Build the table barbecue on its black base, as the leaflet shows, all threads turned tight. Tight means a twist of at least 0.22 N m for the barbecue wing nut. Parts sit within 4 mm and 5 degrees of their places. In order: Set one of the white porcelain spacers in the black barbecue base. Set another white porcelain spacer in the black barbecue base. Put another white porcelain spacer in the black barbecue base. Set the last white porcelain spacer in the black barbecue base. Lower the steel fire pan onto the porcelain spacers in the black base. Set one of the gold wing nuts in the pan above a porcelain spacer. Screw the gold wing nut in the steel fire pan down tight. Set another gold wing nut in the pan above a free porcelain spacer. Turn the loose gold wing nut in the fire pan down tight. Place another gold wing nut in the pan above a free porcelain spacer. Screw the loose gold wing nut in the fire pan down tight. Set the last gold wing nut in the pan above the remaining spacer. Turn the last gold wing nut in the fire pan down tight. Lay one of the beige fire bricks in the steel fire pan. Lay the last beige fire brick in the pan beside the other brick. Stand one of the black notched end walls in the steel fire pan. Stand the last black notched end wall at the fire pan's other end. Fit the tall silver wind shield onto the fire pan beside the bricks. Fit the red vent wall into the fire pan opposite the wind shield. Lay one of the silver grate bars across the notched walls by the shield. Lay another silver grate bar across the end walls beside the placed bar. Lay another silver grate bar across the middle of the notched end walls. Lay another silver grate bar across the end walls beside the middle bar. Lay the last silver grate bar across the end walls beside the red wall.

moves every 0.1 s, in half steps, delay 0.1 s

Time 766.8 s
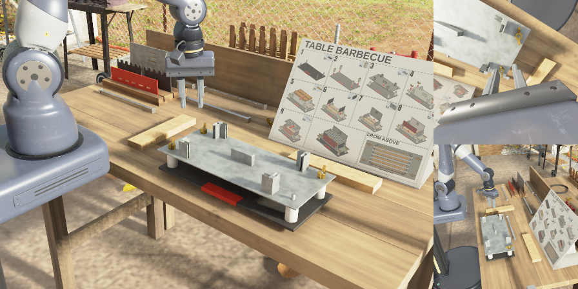C527 R487611512503600501401503490030e430490488

R539490540499426496500
R539490540499424494500
R539492540499424494500
R539492540497424495500
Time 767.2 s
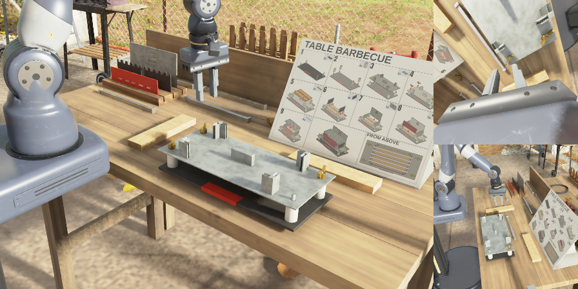C527 R495609522505600503422506437030e435492492

R539494540497424495500
R539494540497426493500
R539494540498426491500
R539494540497424493500
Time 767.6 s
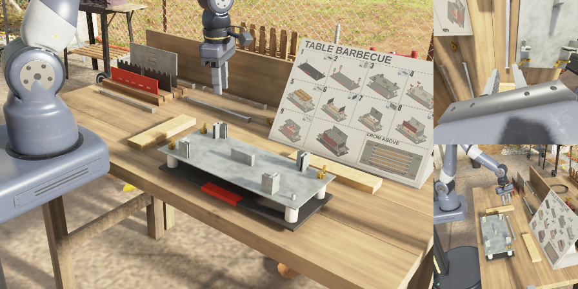C527 R504608531507600505469507405030e441495497

R539496540495424493500
R539496540496426491500
R539496540496424491500
R539498540494424491500
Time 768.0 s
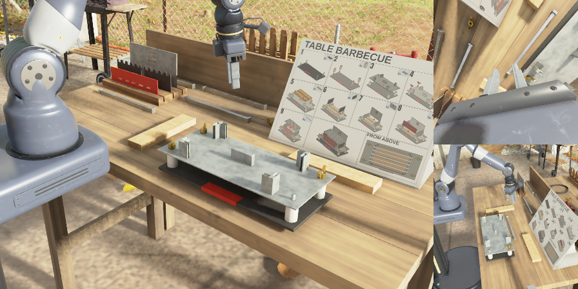C527 R512607539509599506519504402030e446499501

R539498540494426491500
R539498540493426493500
R539500540494426491500
R537502540494426491500
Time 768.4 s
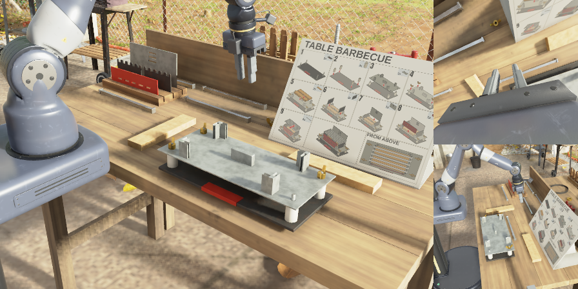C527 R522607550511599508575497434030e452504506

R539500540492424490500
R541502541492424488500
R539504540492426488500
R537506540490426488500
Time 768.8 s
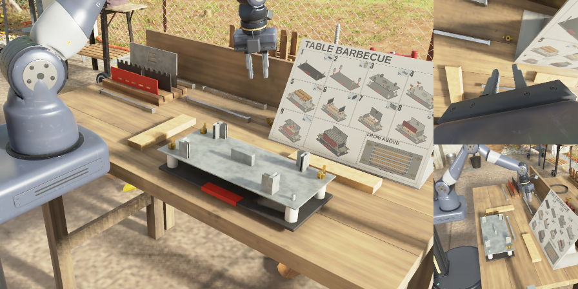C527 R530608559514599510598488485030e458510511

R537508538490426488500
R537512538490428490500
R532518533492438490500
R524528523493454493500
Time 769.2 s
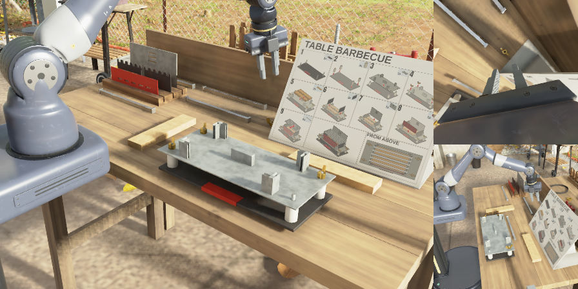C527 R539610568516598511590481540030e464518517

R512548512497474495500
R503572505500490498500
R498590500
R499596496
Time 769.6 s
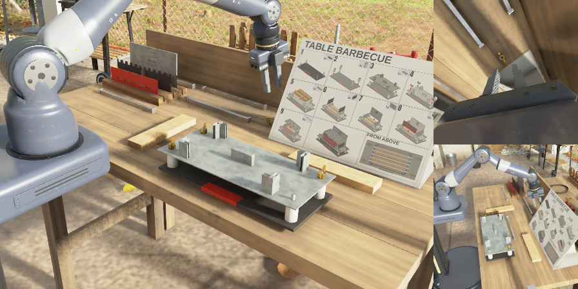C527 R541623571517598512581480555030e468526520

R498578498
R500550498
R500522500
hold
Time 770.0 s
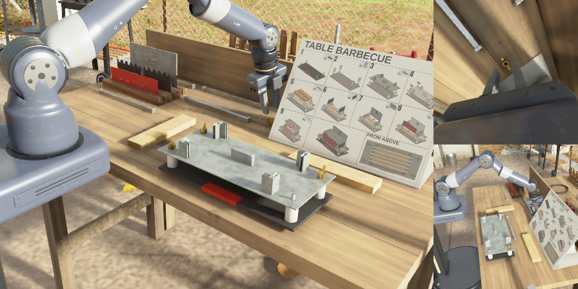C527 R541639570517598512581480555030e472534523

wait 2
R498498498
R498502498
R504520499500500498500
R508540500
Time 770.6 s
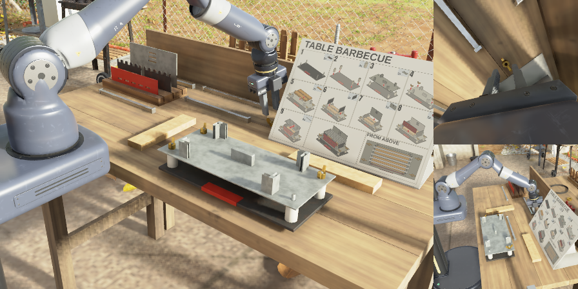C527 R541639570517598512581479555030e473534523

R510546502
R506540503
R502522502
R500506500
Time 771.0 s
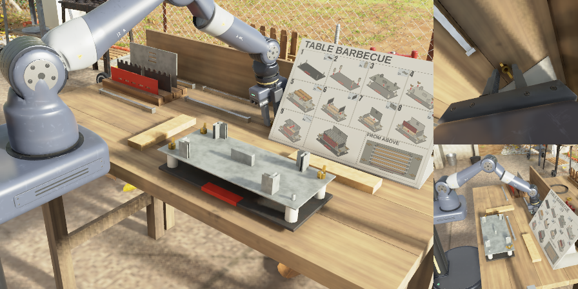C527 R543648571517598512581479555030e475541525

hold
R500498498500500500470
hold
hold
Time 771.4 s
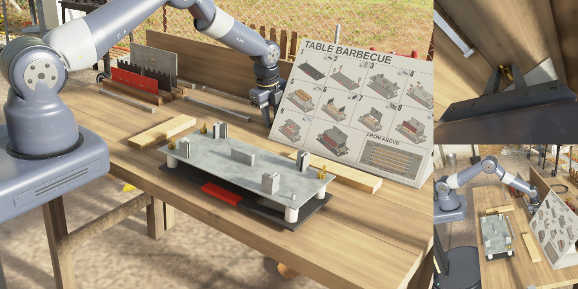C527 R543649571517598512581479555029e476542525

hold
R498500500
hold
hold
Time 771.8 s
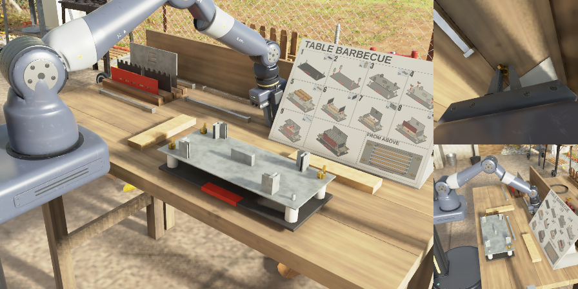C527 R543649571517598512581479555016e476542525

hold
R495474495
R489450492
R487432491
R489430494
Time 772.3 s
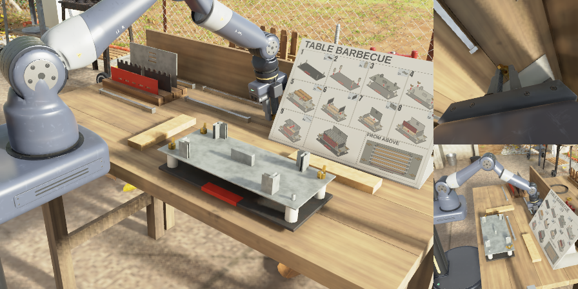C527 R542642570518598512581479555016e474537524

R493420497
R496414497
R498404498
R500400498
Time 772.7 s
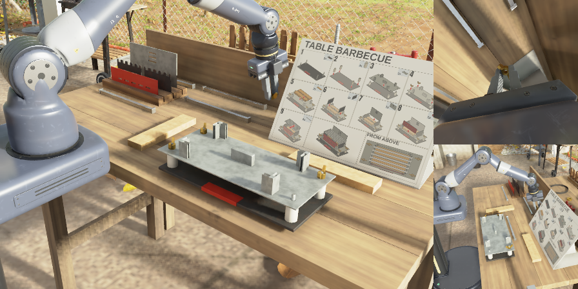C527 R541625570518598512581479555016e469527521

R499410496
R498428487
R498448459500500502500
R498462426497500504500
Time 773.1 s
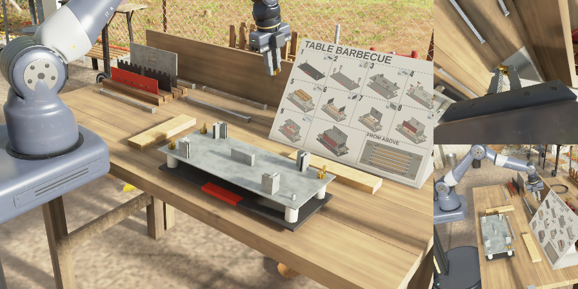C527 R541608569517598512581479555016e465520517

R498474398497500504500
R495482379497500506500
R494488373497502506500
R497492371495502505500
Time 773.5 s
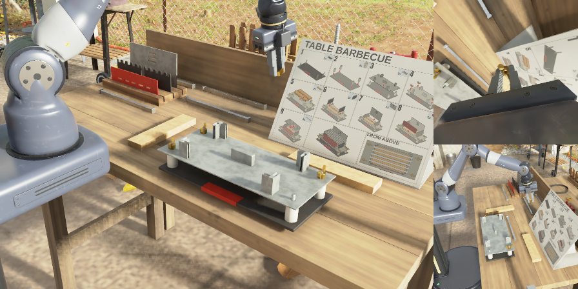C527 R541602548515598511581482555016e462511506

R497496371495500505500
R495500371495500505500
R495502371495502505500
R497504371495502505500
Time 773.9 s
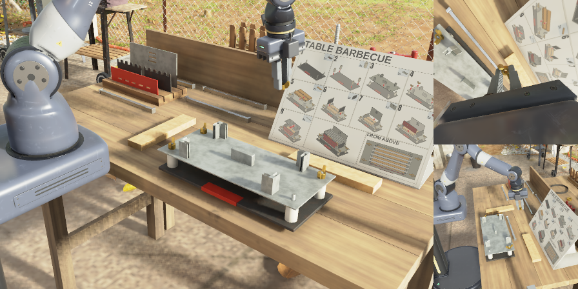C527 R540601516510599507583487555016e460506494

R497508371495500505500
R494512373495500505500
R495514371495500505500
R496518373497502506500
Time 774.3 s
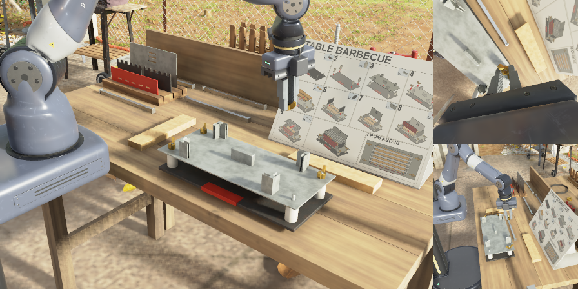C527 R540603491507600505583492555016e461505482

R496522375497502506500
R495528377495500505500
R496534385495500505500
R498542398495502505500
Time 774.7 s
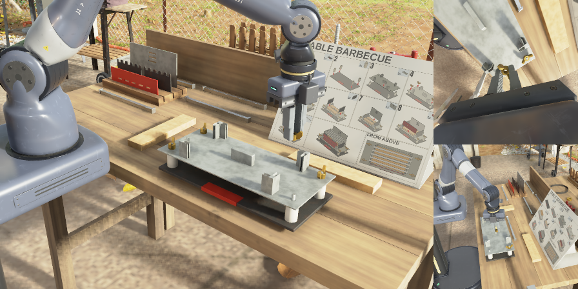C527 R540609460502600502584497555016e464508471

R499548422
R498550449498500502500
R497548473
R500542492
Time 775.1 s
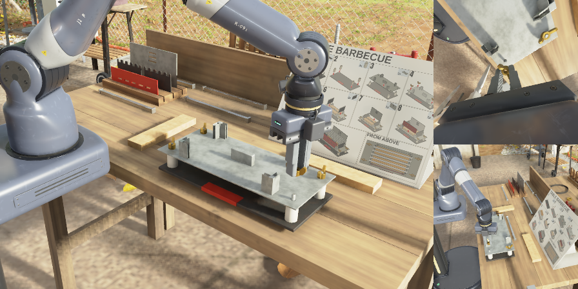C527 R540620445500600500584500554016e470514463

R500524500
hold
R498498502
hold
hold
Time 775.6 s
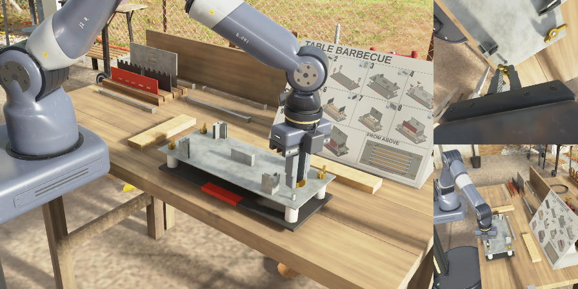C527 R540624444500600500584500554016e472517461

hold
R498498502
hold
R498498502
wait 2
R498512502
R500524502
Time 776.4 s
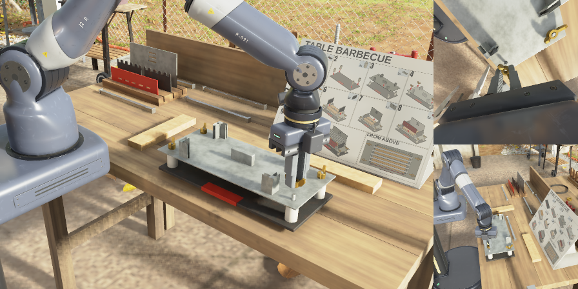C527 R539625444500600500584500554016e472517462

R500522502
R500512502
R498510500
R498510500
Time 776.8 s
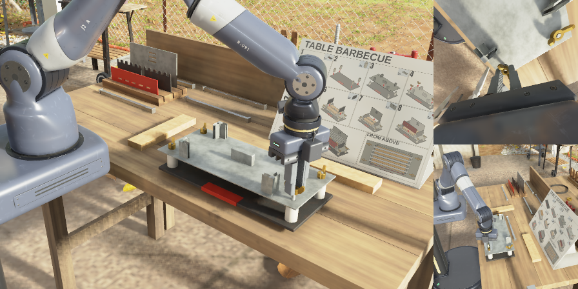C527 R540629445500600500584500554016e473519461

hold
hold
hold
R498504500
R498508500500506500500
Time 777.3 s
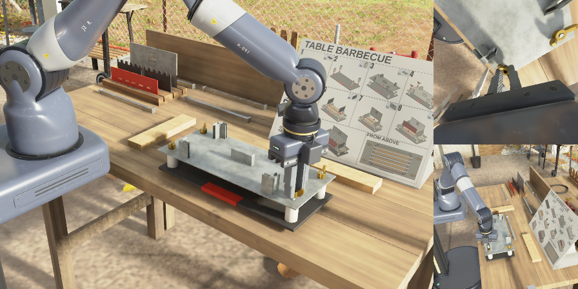C527 R540630445500600500584500554016e474519461

R498504500500544500500
R498500500500582500500
R498500500500600500500
R498500500500602500500
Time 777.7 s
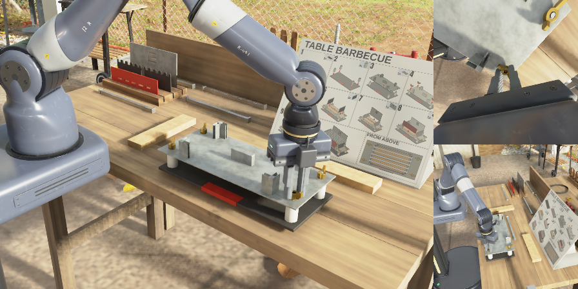C527 R539631445500600500599500515016e474520461

R498500500500602500500
R498500500500602498500
R498500500500604498500
R498500500500602500500
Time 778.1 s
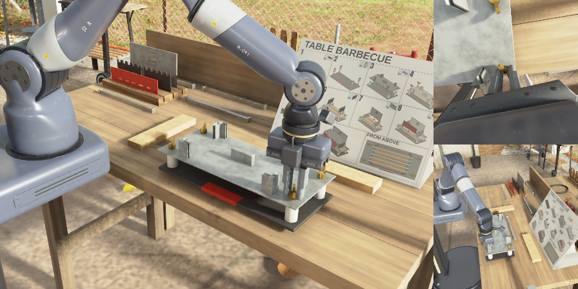C527 R539631445500600500580500441016e474520461

R498500500500602500500
R498500500500604500500
R498500500500604500500
R498500500500602500500
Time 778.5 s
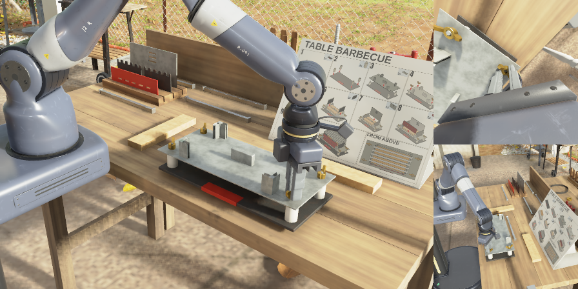C527 R539632445499600500515500401016e474520461

R498500500500602500500
R498500500500604500500
R498500500500604500500
R498500500500596500510
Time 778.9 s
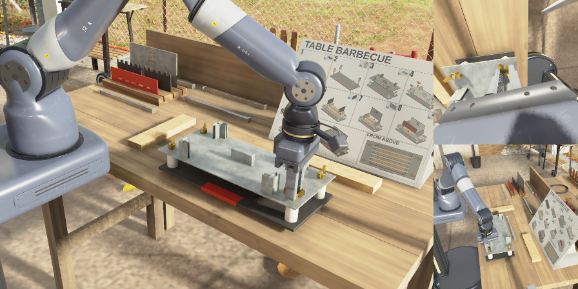C527 R539632445499600500440500420016e474520461

R498500500500558500509
hold
R498498502500504498500
R498494502
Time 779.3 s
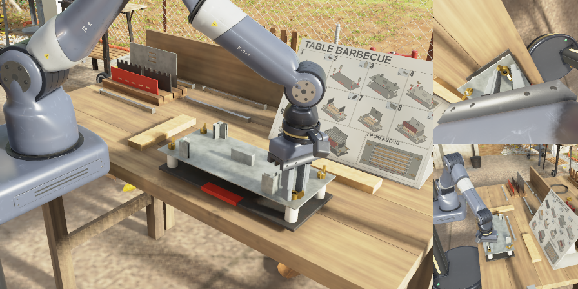C527 R539632445499600501416500446025e475520461

R500476500
R502460500
R505470507
R509490516500498500475
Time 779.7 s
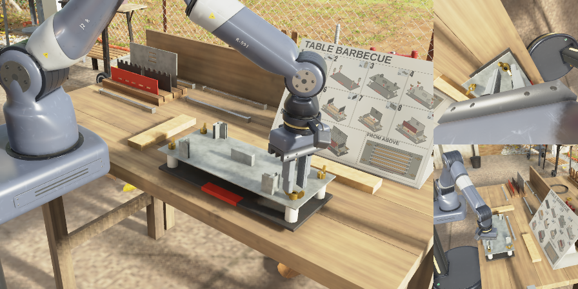C527 R539627445500600501416500446025e473518461

R506500524
R499502526
R497500518
hold
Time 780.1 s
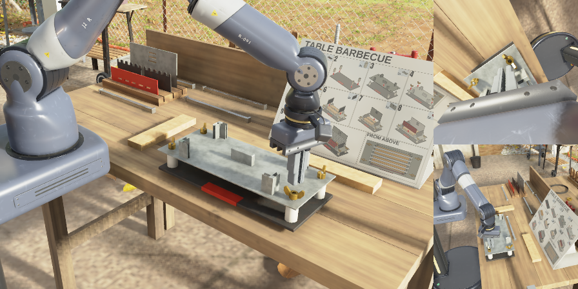C527 R540626450500600501416500446001e473518464

hold
hold
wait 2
R520510492
R536518481498502502500
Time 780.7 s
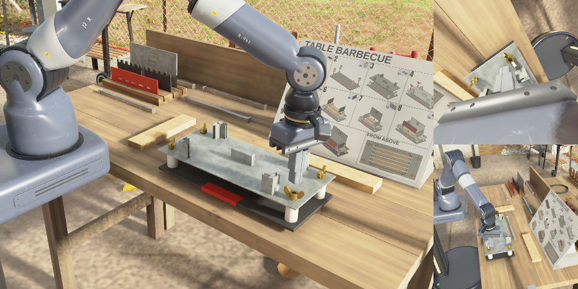C527 R540626450500600501416500446000e473517464

R528514463
R504504450500500500500
R477498453
R456498465
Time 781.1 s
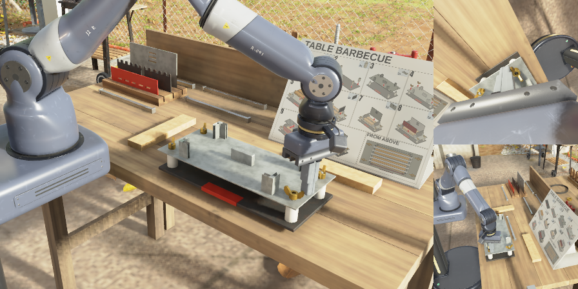C527 R546629443499600500416499446000e477523460

R445498489
R444498514
R460498537
R478500553
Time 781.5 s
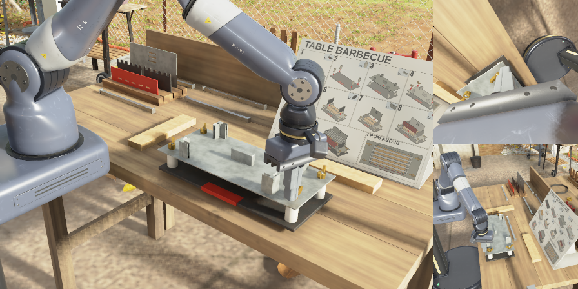C527 R535629440499600500416500446000e472518459

R503500556
R528498544
R546500525
R554500504
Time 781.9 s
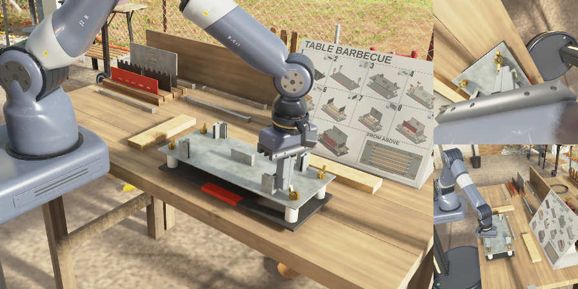C527 R536629450499600500416499446000e472516464

R547500479
R533500457
R511498445
R486498446
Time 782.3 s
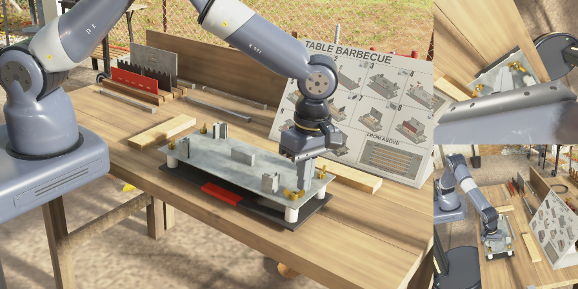C527 R545630447498600500416499446000e477523462

R461498462
R447498481
R444498507
R451500531
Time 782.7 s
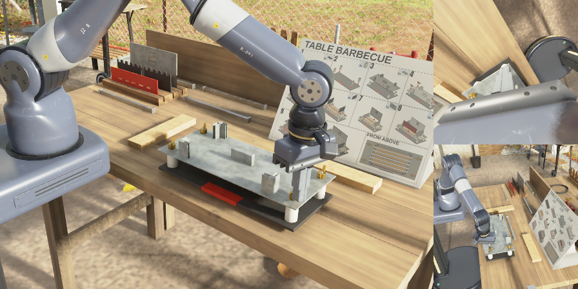C527 R539629438499600500416500446000e474520458

R474500548
R495500556
R523498547
R543498533
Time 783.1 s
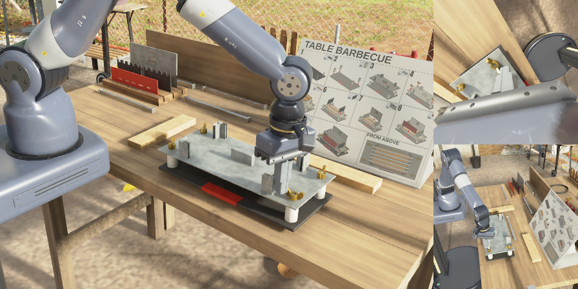C527 R533630447499600500416499446000e471515462

R553500510
R552500486
R538500463
R516500448
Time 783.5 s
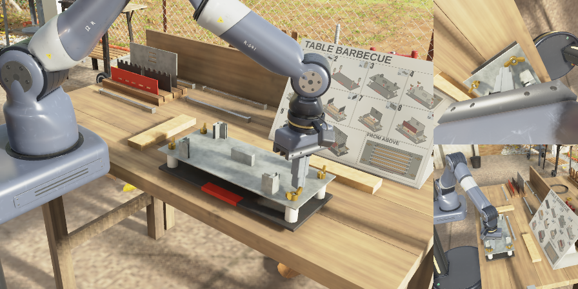C527 R543630450498600500416499446000e476521464

R490498447
R466498455
R452498476
R443500499
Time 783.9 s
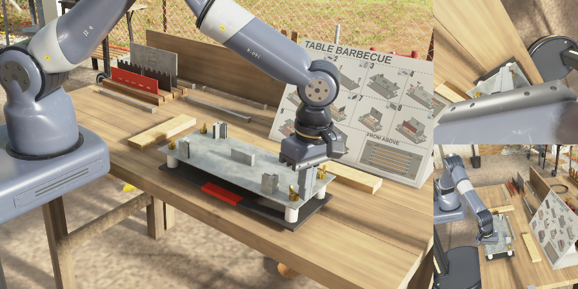C527 R543630440499600500416499446000e476522458

R450500527
R465498544
R491498555
R516500554
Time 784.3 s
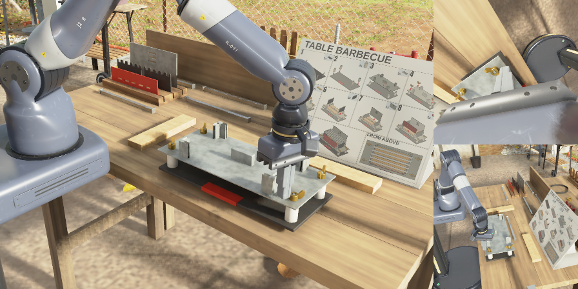C527 R533630443499600500416500446000e471516460

R538500536
R551500518
R553500492
R543498468
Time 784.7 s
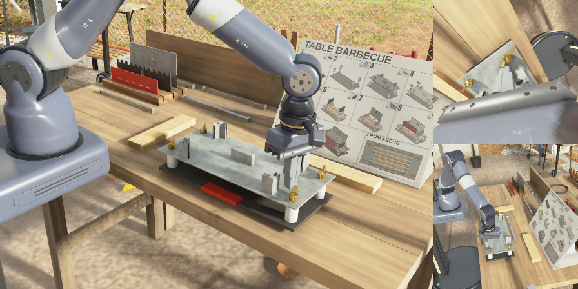C527 R540630451499600500416499446000e474519464

R522498449
R499498445
R472500454
R455500471
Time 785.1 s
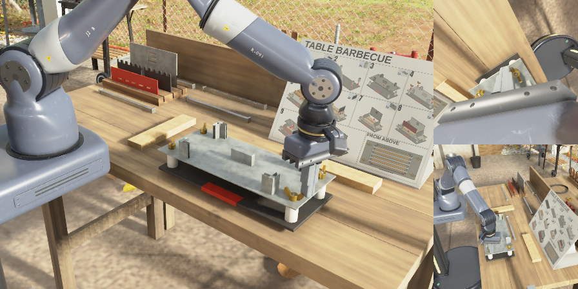C527 R545630442499600500416499446000e477524460

R450498496
R455498520
R471498521
hold
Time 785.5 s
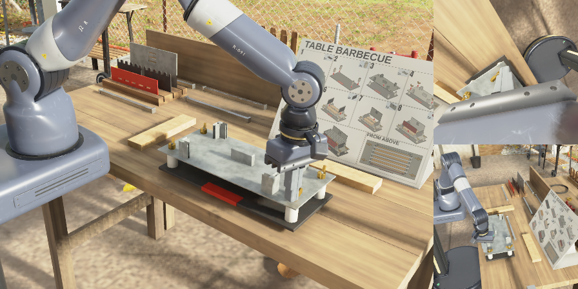C527 R536630440500600500416500446000e472518459

hold
hold
R499486504
R503476507
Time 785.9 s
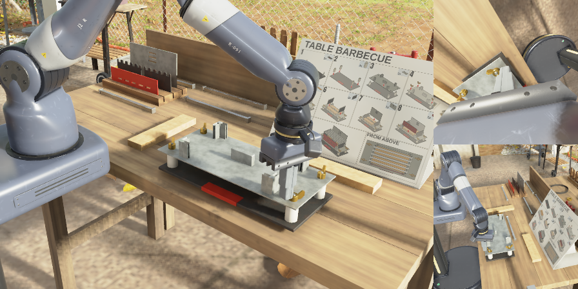C527 R535630441499600500416499446000e472517459

R516480513
R525490519502500500540
R521496516500500500540
R509500508500500500540
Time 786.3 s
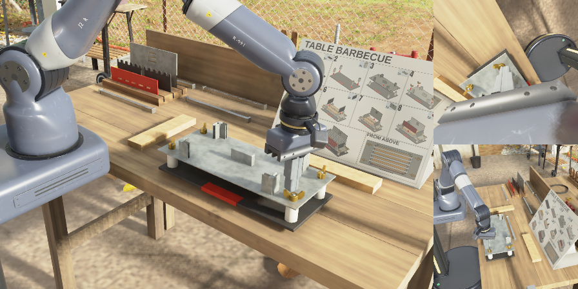C527 R538626444499600501416499446002e472517461

R501500504500500498535
hold
hold
hold
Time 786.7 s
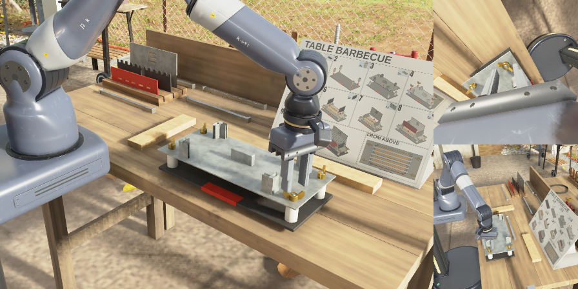C527 R539627445500600500416500446038e473518462

R500514500500482500500
R498528500500466500500
R498530500500466502500
R498524500500472500500
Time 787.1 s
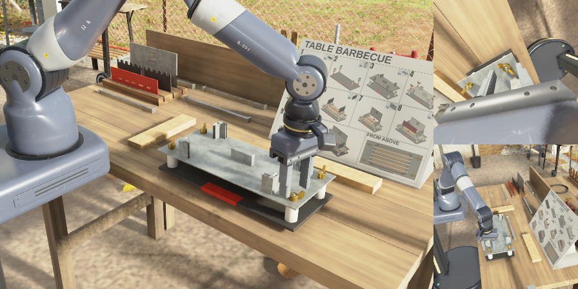C527 R539630445499600501423500436046e474519461

R500514500500484500500
R498502500500496500500
hold
R498498502500500500460
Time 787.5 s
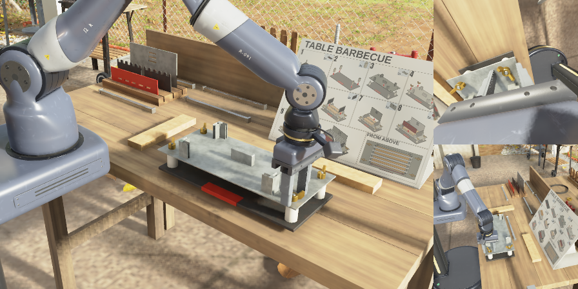C527 R539633445499600501433500426046e475521461

R498500502500500500460
R500500500500500500460
R500498500500500500464
hold
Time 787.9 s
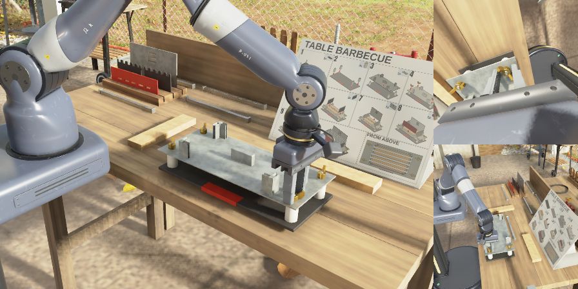C527 R540633445499600501433500426023e475521461

R498498502
hold
hold
R500498502500508500500
R500498502500546500500
